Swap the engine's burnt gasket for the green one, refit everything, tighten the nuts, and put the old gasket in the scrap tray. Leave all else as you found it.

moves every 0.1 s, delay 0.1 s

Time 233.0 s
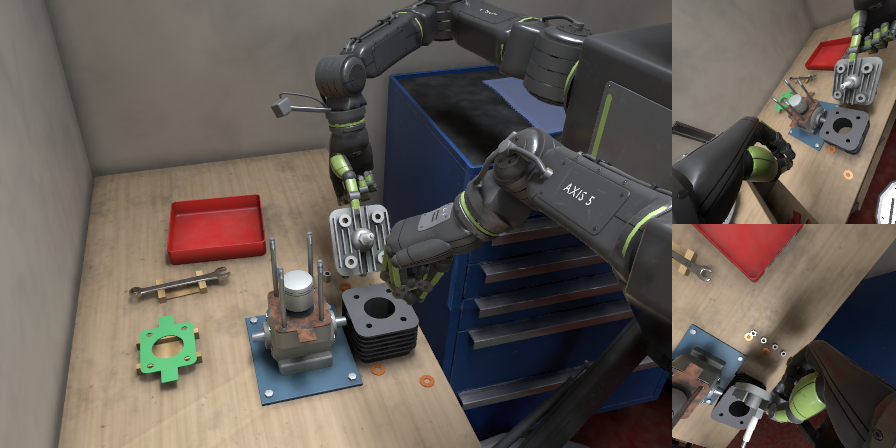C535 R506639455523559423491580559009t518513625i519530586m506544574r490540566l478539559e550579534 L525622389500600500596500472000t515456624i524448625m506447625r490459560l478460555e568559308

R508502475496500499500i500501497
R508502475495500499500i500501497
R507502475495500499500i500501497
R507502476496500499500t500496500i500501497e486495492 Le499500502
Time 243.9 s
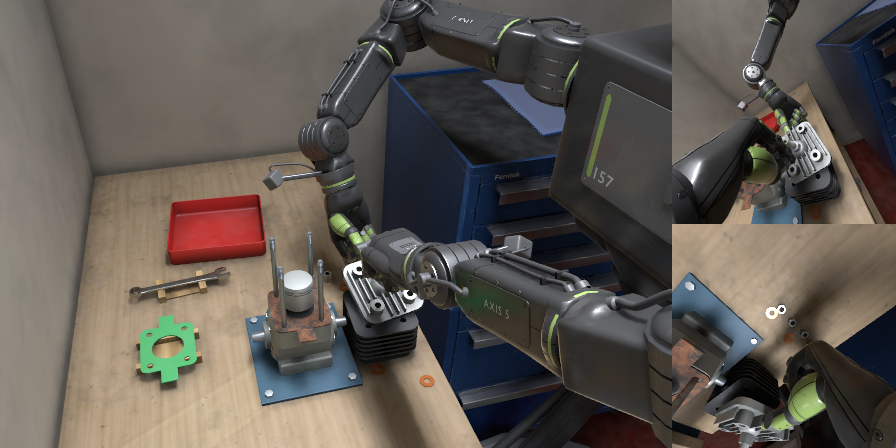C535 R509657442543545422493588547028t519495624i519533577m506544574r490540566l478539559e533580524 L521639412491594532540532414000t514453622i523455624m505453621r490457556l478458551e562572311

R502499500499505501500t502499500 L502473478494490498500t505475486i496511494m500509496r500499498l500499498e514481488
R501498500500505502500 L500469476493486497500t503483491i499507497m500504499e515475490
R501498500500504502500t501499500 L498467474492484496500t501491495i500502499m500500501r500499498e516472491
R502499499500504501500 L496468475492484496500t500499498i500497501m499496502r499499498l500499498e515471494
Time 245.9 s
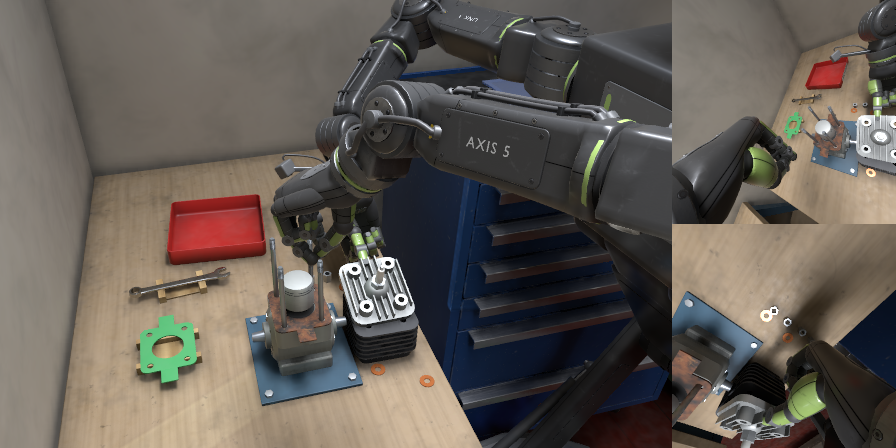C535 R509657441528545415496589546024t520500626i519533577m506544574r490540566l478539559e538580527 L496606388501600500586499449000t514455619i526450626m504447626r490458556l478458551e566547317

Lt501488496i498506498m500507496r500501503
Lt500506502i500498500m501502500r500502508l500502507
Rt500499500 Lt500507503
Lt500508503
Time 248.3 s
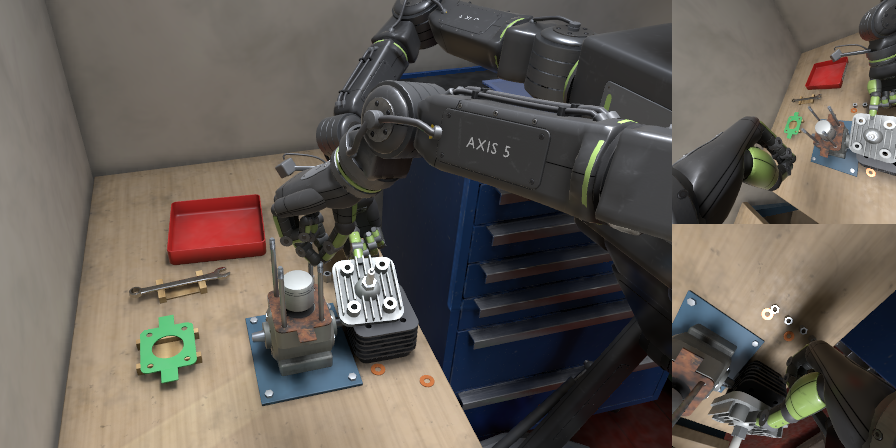C535 R509656441527542413497590543027t528497624i519533577m506544574r490540566l478539559e539580528 L496606388501600500586499449000t515458621i524454624m506452624r490459559l478459554e566547317

R501485498487501498500t498504502 Lt503488494i498504498m497506496
R502484497486501497500t493502502 Lt502497498i500502500m498502499r500499498l500499498
R502483495484501497500t491496501 Lt500506501i499496502m498498501r500499498l500499498
R502481494483500497500t492486499 Lt500509502i499497501m501496502r499499498
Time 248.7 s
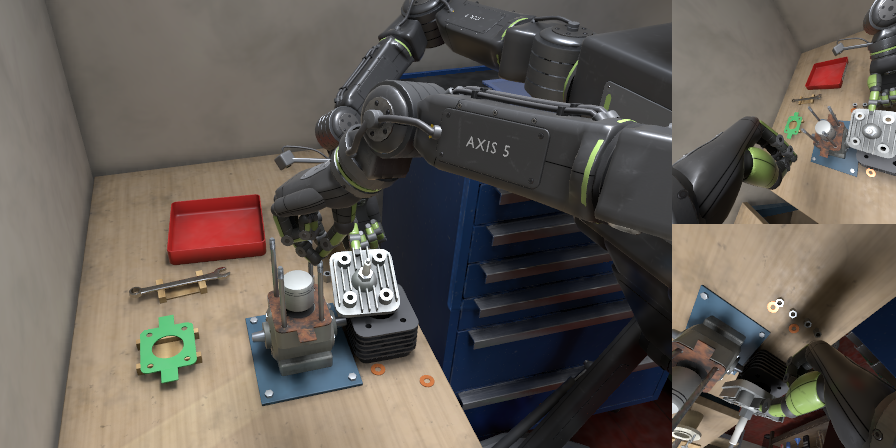C535 R509650441526525407501596527011t528513627i519533577m506544574r490540566l478539559e544581531 L496606388501600500586499449000t516454620i526452625m504453623r490458557l478458551e566547317

R501479493484500496500t493472496 Lm501497502r500500501l501501501
R500478492485500496500t495470495 Lt501501500i500501499m501500500r500501503l501502503
R498476490487500497500t496470494 Lt503483493i498507497m499509495r500501504l501502504
R497475489489500498500t500470491 Lt505470484i496513493m498516490r500501502l500501502
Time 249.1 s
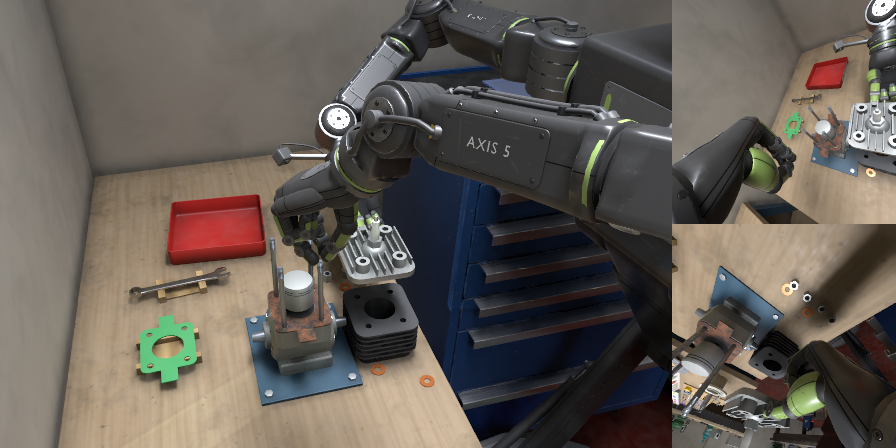C535 R509641438526502404506600504020t520503627i519533577m506544574r490540566l478539559e545581531 L496606388501600500586499449000t516462621i524453625m505450625r490457557l478459552e566547317

R497476489491500498500t503473490 Lt505473486i496511494m499513492r500499498l500499498
R498479491492500498500t507477490 Lt504484492i499507496m501505497l500499498
R498484493494500499500t506489495 Lt502493496i506506498m499502499l500499498
R500490496496500499500t506501499 Lt501501499i507501500m499498501r499499498l500499498
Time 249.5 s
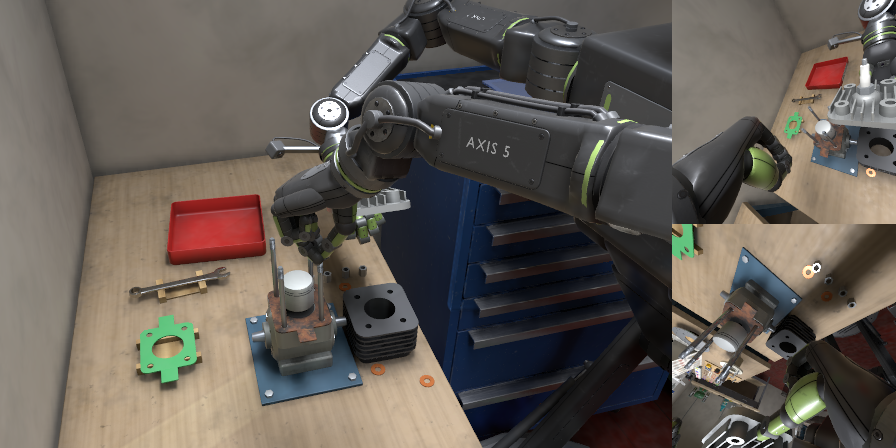C535 R507631433526488404509599490041t522482621i519533577m506544574r490540566l478539559e544581531 L496606388501600500586499449000t515457620i518450625m506455622r490457557l478459552e566547317

R501495498t504505501 Lt499509502i502497501m500495503r499499498
Rt501500500 Lr499500500l501500500
Li500498501r500501502l501501502
Lt501491497i498505498m500504497r500502504l501502504
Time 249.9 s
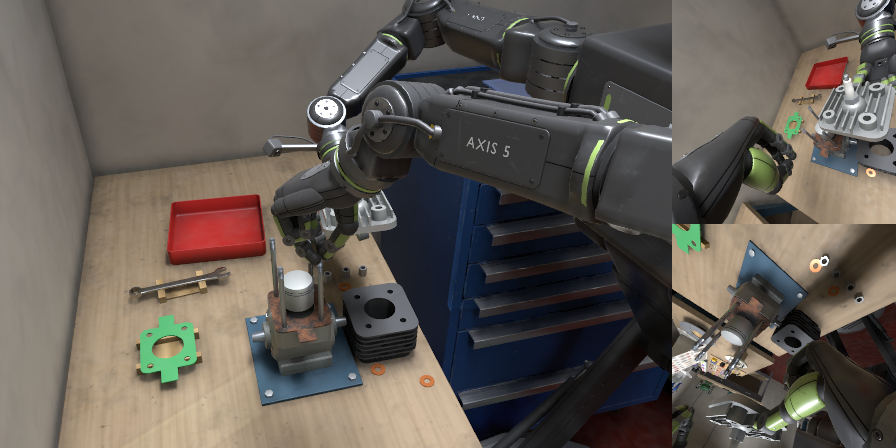C535 R506629432526485405511599487030t530493623i519533577m506544574r490540566l478539559e544581531 L496606388501600500586499449000t516462620i526448626m505451625r489457555l478458550e566547317

Lt503475490i495514494m499512493
Lt505465482i494519490m498517488r500500501l500500501
Rt499494499 Lt504473486i495514493m498513492r500499498l500499498
R501498499 Lt502482491i497510495m497508495
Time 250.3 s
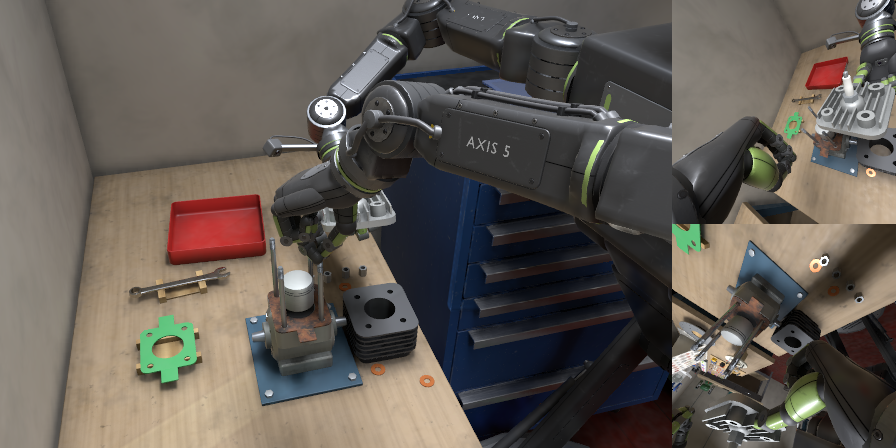C535 R506629432526485405511599487031t530492623i519533577m506544574r490540566l478539559e544581531 L496606388501600500586499449000t517456619i524452625m507454623r490458559l478460554e566547317

R498497499501499501500 Lt501491495i500508497m498504498r500499497l500499498
R494497499502498502500 Lt499499498i501503499m498500500l500499498
R490496498504498502500 Lt498507501i499497501m498496502r500499498l500499498
R487495498505497503500t498494499 Lt498509502i500497501l500500499
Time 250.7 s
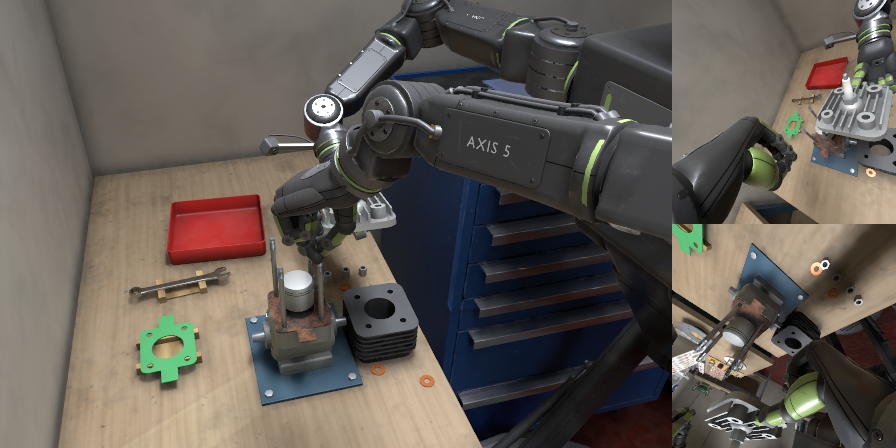C535 R505628432528487405510599489027t529496625i519533577m506544574r490540566l478539559e542580530 L496606388501600500586499449000t516455619i525451625m505454623r490457556l478458551e566547317

R485495498505497503500t500494499 Lr500500502l501501502
R485496498506497503500e485494490 Lt500501501i499501500m500501500r500501504l501502503e499501501
R484495498506497504500 Lt502482494i497510496m499509495r500502504l501501504
R484495498506496504500 Lt504468485i494517491m499515490r500501501l501500502
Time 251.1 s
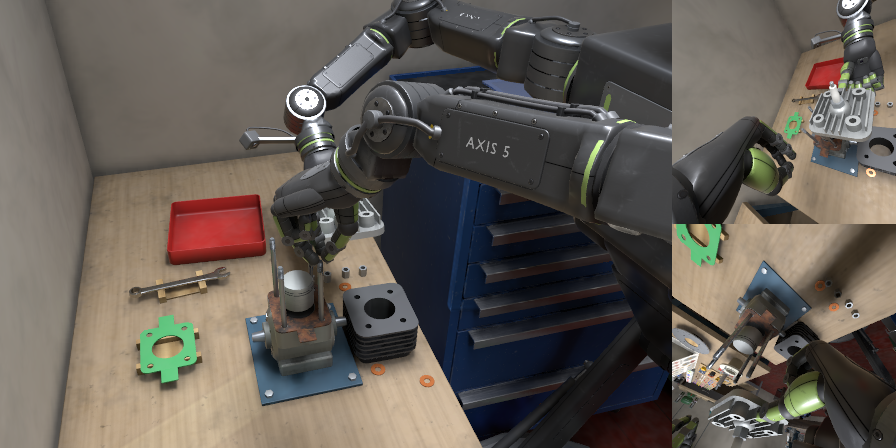C535 R498628432532497405506600498023t529500626i519533577m506544574r490540566l478539559e537579526 L496606388501600500586499449000t515463621i525449626m505450625r490457557l478459552e566547317

R485496498506496503500t497494499 Lt505468483i495516491m499515490r500500499l500499500
R485495498506497503500t499494499 Lt503479489i495512494m500509495r500499497l500499498
R486496498505498503500 Lt502488494i498510496m500505497
R487497497504498502500t501491498 Lt500496497i500507498m498502499r500499498l500499498
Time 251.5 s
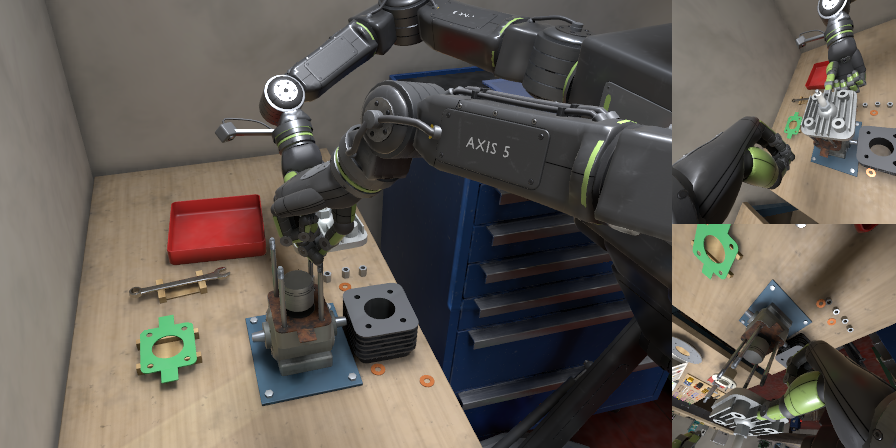C535 R491627431537508408501600509020t528503627i519533577m506544574r490540566l478539559e531577522 L496606388501600500586499449000t516452619i523450625m506456622r490458558l478459553e566547317

R489499497502498501500 Lt498504500i499501500m498498501r500499498l500499498
R491501497501499501500t499493499 Lt497511502i500498501m499495503r500499498
R492503497 Lr499500500l501501500
R493502498t499493499 Lm500495503r500501503l501501502
